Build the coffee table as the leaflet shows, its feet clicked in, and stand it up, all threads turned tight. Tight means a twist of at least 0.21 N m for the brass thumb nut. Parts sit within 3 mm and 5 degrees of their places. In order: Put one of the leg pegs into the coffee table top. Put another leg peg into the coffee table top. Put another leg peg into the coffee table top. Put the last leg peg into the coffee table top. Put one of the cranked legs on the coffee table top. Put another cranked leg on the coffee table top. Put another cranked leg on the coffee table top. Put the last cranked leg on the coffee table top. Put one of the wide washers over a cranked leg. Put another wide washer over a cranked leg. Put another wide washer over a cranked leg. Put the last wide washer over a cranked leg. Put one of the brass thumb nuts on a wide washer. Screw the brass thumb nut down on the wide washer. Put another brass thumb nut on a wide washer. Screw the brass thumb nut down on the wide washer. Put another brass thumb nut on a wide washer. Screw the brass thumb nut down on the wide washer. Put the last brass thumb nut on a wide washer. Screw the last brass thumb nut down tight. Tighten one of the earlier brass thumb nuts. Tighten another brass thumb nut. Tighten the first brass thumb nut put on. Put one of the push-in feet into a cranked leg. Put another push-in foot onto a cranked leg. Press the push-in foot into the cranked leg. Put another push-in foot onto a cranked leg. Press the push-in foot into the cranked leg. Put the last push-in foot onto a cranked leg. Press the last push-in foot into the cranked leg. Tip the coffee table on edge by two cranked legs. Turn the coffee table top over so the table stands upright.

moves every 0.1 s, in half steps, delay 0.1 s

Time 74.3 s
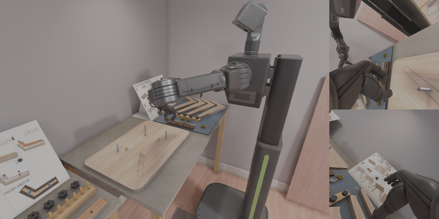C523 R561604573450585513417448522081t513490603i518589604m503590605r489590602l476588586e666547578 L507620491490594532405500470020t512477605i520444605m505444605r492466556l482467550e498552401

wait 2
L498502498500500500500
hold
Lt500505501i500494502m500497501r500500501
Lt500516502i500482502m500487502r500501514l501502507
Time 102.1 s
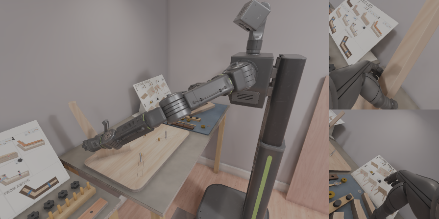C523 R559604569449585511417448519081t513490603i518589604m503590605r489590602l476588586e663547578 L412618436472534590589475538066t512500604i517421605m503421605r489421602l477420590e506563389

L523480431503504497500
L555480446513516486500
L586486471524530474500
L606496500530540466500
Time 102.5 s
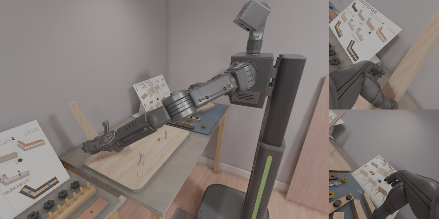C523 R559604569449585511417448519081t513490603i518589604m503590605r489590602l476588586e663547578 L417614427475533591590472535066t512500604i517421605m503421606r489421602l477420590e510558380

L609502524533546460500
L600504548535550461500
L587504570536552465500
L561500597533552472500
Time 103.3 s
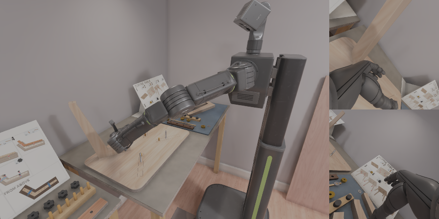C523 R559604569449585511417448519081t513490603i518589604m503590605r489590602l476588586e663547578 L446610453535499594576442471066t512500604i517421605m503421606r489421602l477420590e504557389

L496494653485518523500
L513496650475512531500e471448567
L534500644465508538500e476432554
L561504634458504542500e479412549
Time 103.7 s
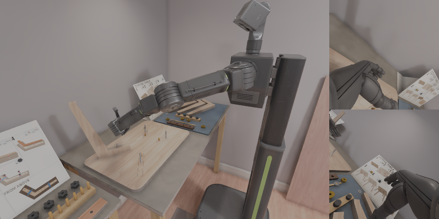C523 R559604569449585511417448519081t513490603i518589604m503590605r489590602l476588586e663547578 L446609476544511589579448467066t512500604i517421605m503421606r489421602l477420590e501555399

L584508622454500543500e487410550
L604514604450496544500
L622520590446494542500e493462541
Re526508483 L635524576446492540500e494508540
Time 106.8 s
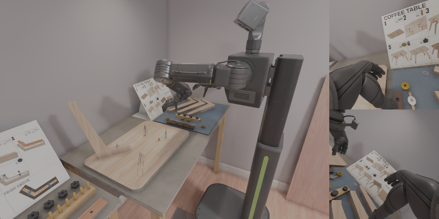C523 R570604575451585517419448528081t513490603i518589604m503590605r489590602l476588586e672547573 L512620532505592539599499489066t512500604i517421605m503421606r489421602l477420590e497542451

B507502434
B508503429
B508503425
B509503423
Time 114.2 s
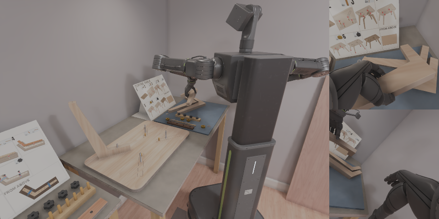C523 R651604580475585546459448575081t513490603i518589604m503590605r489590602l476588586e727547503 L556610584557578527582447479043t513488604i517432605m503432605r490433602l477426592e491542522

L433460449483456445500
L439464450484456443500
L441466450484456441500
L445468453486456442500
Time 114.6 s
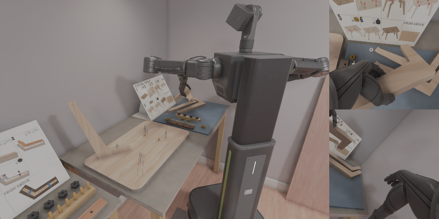C523 R651604580475585546459448575081t513490603i518589604m503590605r489590602l476588586e727547503 L545602576570561537563423506043t513488604i517432605m503432605r490433602l477426592e479543503

L446472456486458442500t500471492m501511497r501505499
L448474458488458442500
L448476458488458442500
L447478460488458442500
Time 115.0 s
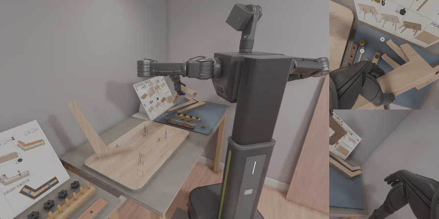C523 R651604580475585546459448575081t513490603i518589604m503590605r489590602l476588586e727547503 L536595569576536554525407527043t513488604i518432605m504433605r490433602l477426592e472545481

L447480462488460442500
L446482464488460442500
L444484465488458442500
L444486467488458442500
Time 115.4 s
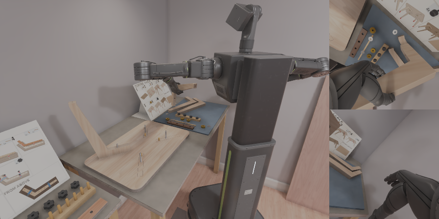C523 R651604580475585546459448575081t513490603i518589604m503590605r489590602l476588586e727547503 L528591564571518569489407535043t513488604i518432605m504433605r490433602l477426592e471545469

L441486469487458444500
L439488470487458444500
L437492470487456444500
L435492470489456445500
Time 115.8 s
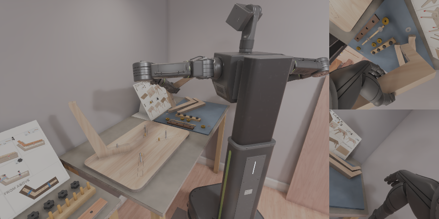C523 R651604580475585546459448575081t513490603i518589604m503590605r489590602l476588586e727547503 L518588560554502584451420534043t513488604i518432605m504433605r490433602l477426592e472544457

L435494470489456445500
Re498498508 L433494469487456446500e510504465
L433498467487454446500
L431498467487454446500
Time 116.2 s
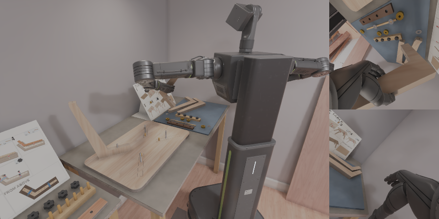C523 R651604580475585546459448575081t513490603i518589604m503590605r489590602l476588586e727547503 L505586555526495596417447519043t513488604i518432605m504433605r490433602l477426592e475543446

L430500464487452446500
L430502462487452448500
L431504461489452448500
L434508457489452448500
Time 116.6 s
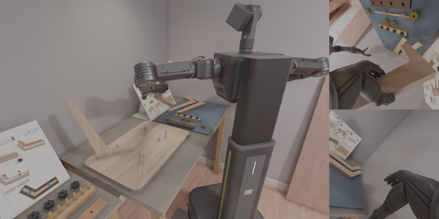C523 R651604580475585546459448575081t513490603i518589604m503590605r489590602l476588586e727547503 L492586549496499600403477496043t513488604i518433605m504433605r490433602l477426592e479543437

L434510455489450448500
L437512452488450450500
L437514450490450451500
L440516446490450451500
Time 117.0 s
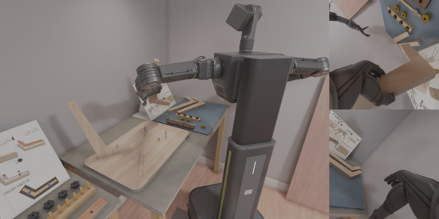C523 R651604580475585546459448575081t513490603i518589604m503590605r489590602l476588586e727547503 L481587543471510595404502471043t513488604i518433605m504433605r490433602l477426592e482543430

L440520444490448451500
L443522441490448451500e544534448
L447522442491450455500e545540452
L464516457495466468500e531532470
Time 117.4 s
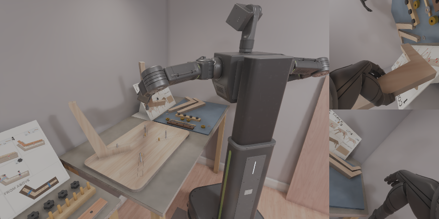C523 R651604580475585546459448575081t513490603i518589604m503590605r489590602l476588586e727547503 L470591533449528582422525443043t513488604i518433605m504433605r490433602l477426592e489545421

L480510477498482483500
hold
hold
hold
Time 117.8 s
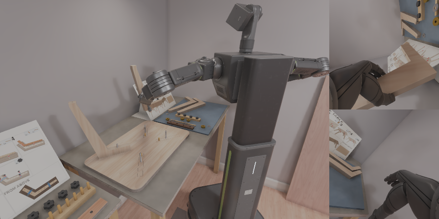C523 R651604580475585546459448575081t513490603i518589604m503590605r489590602l476588586e727547504 L466593528442538572436533431043t513488604i518433605m504433605r490433602l477426592e493548416

L497500495
B500500502
B499500510
B498499521
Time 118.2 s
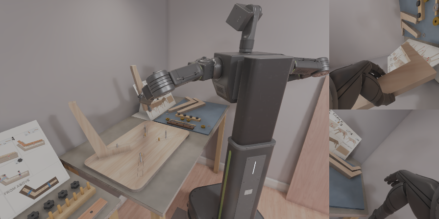C523 R651604580475585546459448575081t513490603i518589604m503590605r489590602l476588586e727547504 L466593528442537572436533431043t513488604i518433605m504433605r490433602l477426592e494548416

B496498532
B495498542
B495498552
B494498560
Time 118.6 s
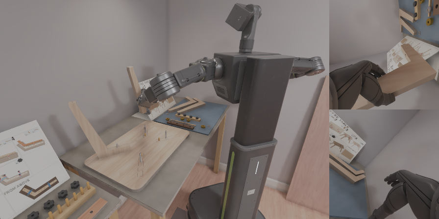C523 R638604583470585543451448570081t513490603i518589604m503590605r489590602l476588586e722547518 L461593511434537565444533424043t513488604i518433605m504433605r490433602l477426592e502548400

B493497566
B493497571
B492496575
B491497577
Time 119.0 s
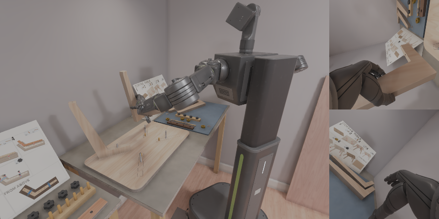C523 R618604585463585537439448560081t513490603i518589604m503590605r489590602l476588586e713547534 L456593482423537552458533415043t513488604i518433605m504433605r490433602l477426592e515548383

B491497578
B492497578
B493496575
B494496570
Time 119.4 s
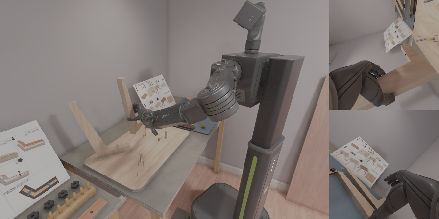C523 R592604582455585527427448544081t513490603i518589604m503590605r489590602l476588586e693547558 L458593444413537533479533408043t513488604i518433605m504433605r490433602l477426592e535548362

B494497564
B494497557
B494498549
B495498540
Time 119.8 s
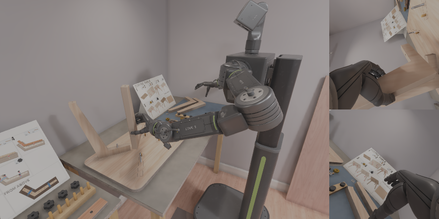C523 R571604575451585517420448529081t513490603i518589604m503590605r489590602l476588586e675547571 L467593414408537515498533406043t513488604i518433605m504433605r490433602l477426592e559548348

B497499529
B499499518
R497498497
R495498497
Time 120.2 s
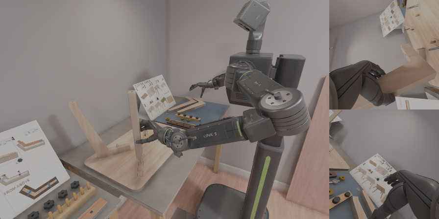C523 R561604570450585513417448521081t513490603i518589604m503590605r489590602l476588586e665547576 L473593399407537507506533406043t513488604i518433605m504433605r490433602l477426592e570548343

hold
hold
hold
R457528509493514484500 L497522495500502500500
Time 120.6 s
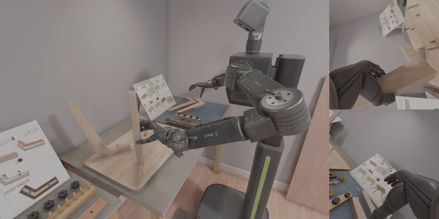C523 R561604570450585513417448521081t513490603i518589604m503590605r489590602l476588586e665547577 L473593399407537507507533406043t513488604i518433605m504433605r490433602l477426592e571548344

R417556525487528466500 L492542498498502500500
R393568542483540453500 L490552498
R399560558487544446500 L488548497
R435532576491544445500 L495532497
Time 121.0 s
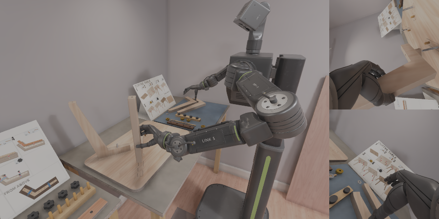C523 R549613576468594512414466538081t513490603i518589604m503590605r489590602l476588586e647546584 L472599400408537507506532405043t513488604i518433605m504433605r490433602l477426592e568551344

R477506587498546444500
R523490583507546446500
R557492569515546448500
R573524551519540457500
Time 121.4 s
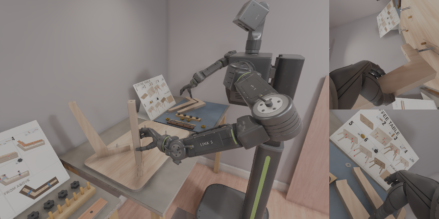C523 R547615590504599516421493560081t513490603i518589604m503590605r489590602l476588586e628541587 L472601400408537507506532405043t513488604i518433605m504433605r490433602l477426592e567552344

R572554534520532465500
R553554518515520479500
L499502494
hold
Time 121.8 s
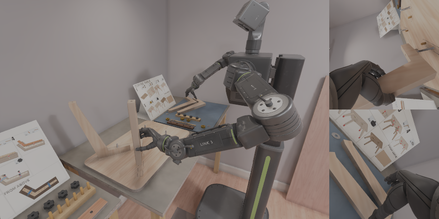C523 R558622597525594523432500573081t513490603i518589604m503590605r489590602l476588586e625542587 L472601400408538507506532405043t513488604i518433605m504433605r490433602l477426592e567552344

hold
hold
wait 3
R499502494 L499504494
hold
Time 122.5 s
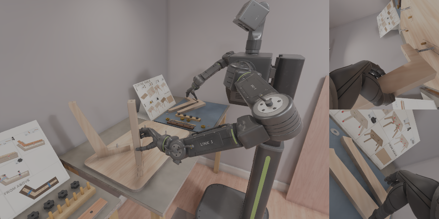C523 R559622597526594523432500574081t513490603i518589604m503590605r489590602l476588586e624543587 L472601400408538507506532405043t513488604i518433605m504433605r490433602l477426592e567552344

R499502494
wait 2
L499508496
L499512496
L499514496
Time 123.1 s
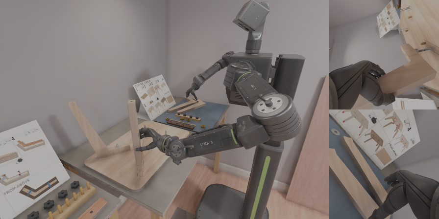C523 R559623597526594523432500573081t513490603i518589604m503590605r489590602l476588586e624543587 L472602400408538507506532405043t513488604i518433605m504433605r490433602l477426592e567552344

L499514496
L499514494
L501512494
L501512494
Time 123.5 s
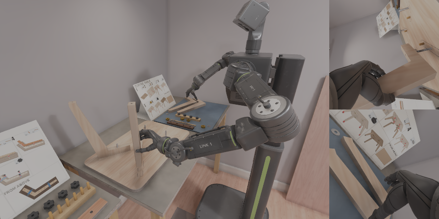C523 R559623597526594523432500573081t513490603i518589604m503590605r489590602l476588586e624543587 L472604400408538507506532405043t513488604i518433605m504433605r490433602l477426592e566554344

L501512496
L499512496
L499512496
L499514494
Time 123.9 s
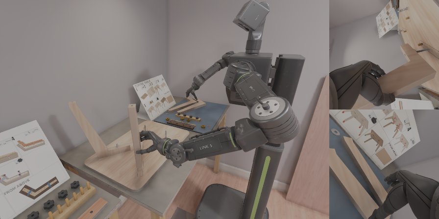C523 R559623597526594523432500573081t513490603i518589604m503590605r489590602l476588586e624543587 L472605400408537507506532405043t513488605i518433605m504433605r490433602l477426592e566555345

L499514494
Lt499470491i499516497
hold
hold
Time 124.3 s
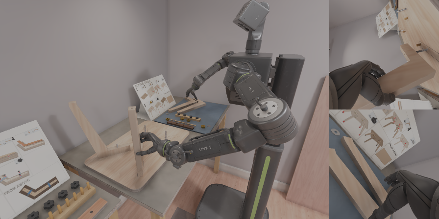C523 R559623597526594523432500573081t513490603i518589604m503590605r489590602l476588586e624543587 L472607400408538507506532405042t513488604i517433605m504433605r490433602l477426592e565555345

hold
L499514496
L498526498
L500534498
L500536500500502500500e503516503
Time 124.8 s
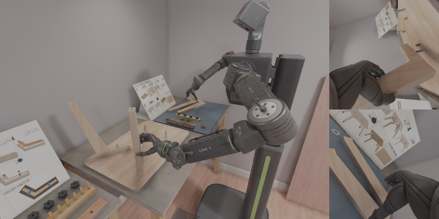C523 R559623597526594523432500573081t513490603i518589604m503590605r489590602l476588586e624543587 L472608400408538507506532405042t513488604i517433605m504433605r490433602l477426592e565556345

L500534498e469478500
L500536498e434448502
L499540496e423446508
L497540493e443468510
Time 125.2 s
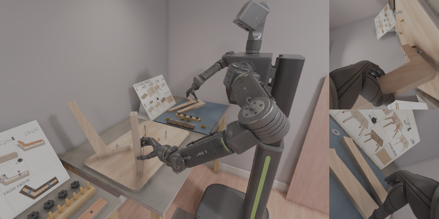C523 R559623597526594523432500573081t513490603i518589604m503590605r489590602l476588586e624543587 L472614401408537509504532405043t512488604i517433605m504433605r490433602l477426592e553551346

L497530493500496500500e472486506
hold
L501508494500498500500
hold
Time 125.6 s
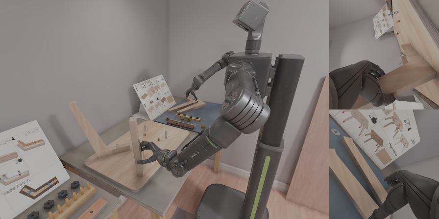C523 R559623597526594523432500573081t513490603i518589604m503590605r489590602l476588586e624543587 L472618401408537507505532405043t512488604i517433605m504433605r490433602l477426592e547549348

hold
hold
hold
R508524502t500502501i500498501m500497500r500497500l500498501
R515546507500502500500t500508501i500492501m500492500r500492500l500494503
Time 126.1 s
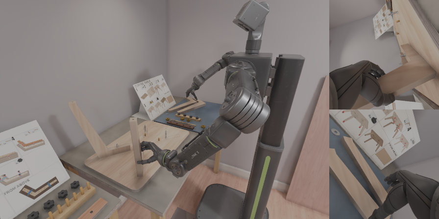C523 R559623597526594523432500573081t513490603i518589604m503590605r489590602l476588586e624543587 L472618401408538507506532405043t512488604i517433605m504433605r490433602l477426592e547549348

R522564513t500507501i500494501m500499500r500495500l500496502
R522568513t500522503i500489502m500493500r500493500l500495503
R520564512t500503500i500498500m500496500r500497500l500501500
R518558510t500500499i500498499r500496500l501500500e523536497
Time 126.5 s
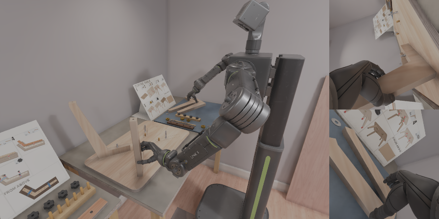C523 R562632599526594523433501574070t513500605i518581606m503585605r490583602l476583588e624547587 L472618401408538507506532405043t512488604i517433605m504433605r490433602l477426592e547549348

R514550509t500501500i500499500m500498500l500498501e528540496
R515546507t501525498i500487501m500492500e521532496
R513542507t500498500i500500499m500498500e515524497
R511538504i500503499
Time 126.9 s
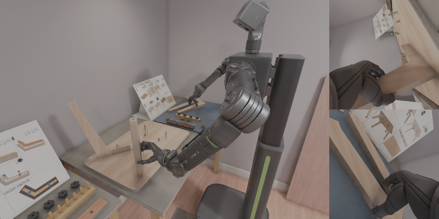C523 R564641601526594523433501574056t513509606i518575606m503578605r490579602l476581589e625553587 L472618401408538507506532405043t512488604i517433605m504433605r490433602l477426592e547549348

R507526504t500484499i500507499
R504514501t500493499
Rt500498499
Rm500501500
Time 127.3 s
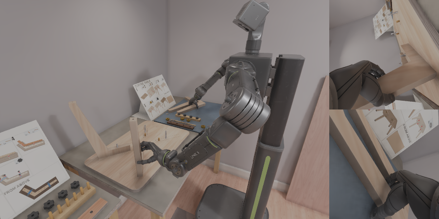C523 R566646602526594523433500574066t513500605i518578605m503578605r490579602l476580590e625555586 L472618401408538507506532405043t512488604i517433605m504433605r490433602l477426592e547549348

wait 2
Rt500506500i500496500m500495500r500495500l501496502
hold
Rt500506500i500495500m500495500r500495500l500496501
Rt500506500i500495500m500495500r500495500l500495501
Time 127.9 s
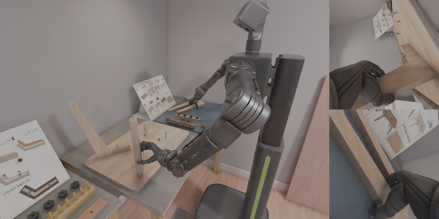C523 R566646603526594523433500574060t513504604i517577605m503575605r490575602l477577591e625555586 L472618401408538507506532405043t512488604i517433605m504433605r490433602l477426592e547549348

Rt500505500i500495500m500495500r500495500l500494500
Rt500505500i500495500m500495500r500495500l500494500
Rt500505500i501495500m500501500r500495500l500495500
Rt500504500i501494500m500502500r500495500l500494500
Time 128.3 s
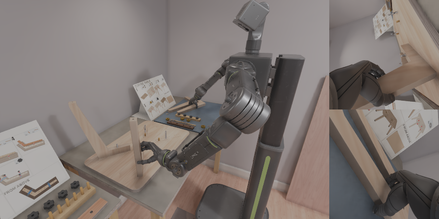C523 R566646603526594523433500574049t513510604i517573605m503570605r490570602l477570592e625555586 L472618400408538507506532405043t512488604i517433605m504433605r490433602l477426592e547549348

Rt500499500r499500500l500494500
Ri500495500l500495500
Ri500494500l500495500
Rr501500500l500495500
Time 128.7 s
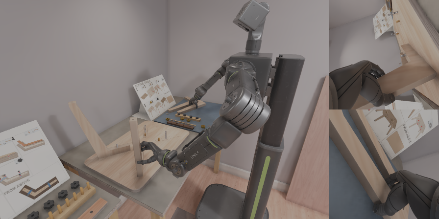C523 R566646603526594523433500574048t513510604i518570605m503572605r489569602l477563592e625555586 L472618400408538507506532405043t512488604i517433605m504433605r490433602l477426592e547549348

Ri500495500l500495500
Rt500506500i500497500m500498500r501499500l500506500
Rt501518497i500492499m500495499r500498500
Rt502529494i500486498m500492499r500496500
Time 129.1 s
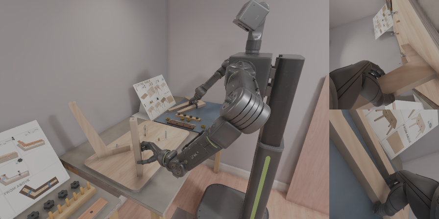C523 R566646603526594523433500574046t513511604i517568605m503571605r490569602l477562592e625555586 L472618400408538507506532405043t512488604i517433605m504433605r490433602l477426592e547549348

Rt502529492i500483497
Rt502529492i500480497m500491499r500495499l500499500
Ri500480496m500491498l500498500
hold
Rr500495499
hold
R501500496 L499506496t499477495i500512499m500508499r499503500
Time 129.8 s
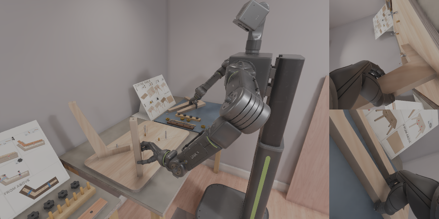C523 R566646603526594523433500574041t513514604i517568605m503568605r489568602l477564592e625555586 L472618400408538507506532405043t512488604i517433605m504433605r490433602l477426592e547549348

R503484497 Lt500492499i500504500m500503500r500501500
R507466497 L499504496t500501500i500499500m500499500r500499500e511496496
R508442502t501527493i500482497m500493499 Lt500501500i500499500m500499500r501499500l500499500e507492497
R507422497t501530491i500481496 Lt500501500i500498500m500498500r500498500l500498499
R494402489493494505500 Lt500501500i500498500m500497500r500497500l500497499e505488497
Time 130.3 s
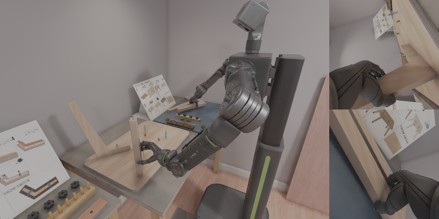C523 R567641603526594523433501574041t514514605i518567605m503568605r489568602l477564592e628553587 L472618401408538507505532405047t513491604i517431605m504432605r490432602l477426592e546549348

R479390473481488510500m500492498 L501504494t500506500i500495500m500495500r500494500l500494498
R455392451470480518500 L516500493t500510500i500490500m500490500r500489500l499491496e523484491
R433402432458474524500 L534492493m500492500r500492500e534480487
R421414420453470529500 L555484491t500505500i500496500l500496498e547468481
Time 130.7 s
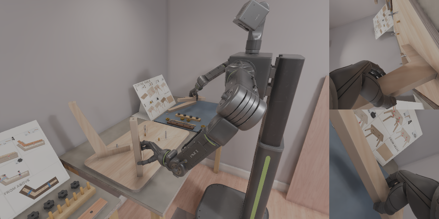C523 R563622598518598513427504568041t514514605i518567605m503568605r489568602l477564592e638545586 L474617400408538507506532405062t513498604i517423606m503424606r490423602l477419589e546546348

R417420412449468530500e525488499 L568476498500504502500t500501500m500499500r499499500l500499499e548456484
R416428406448466532500e511484498 L572466528497516505500e539448490
R417432400448466532500 L572456565492530509500l499501501e530454494
R420440395448468534500 L563452597490544510500l499501501
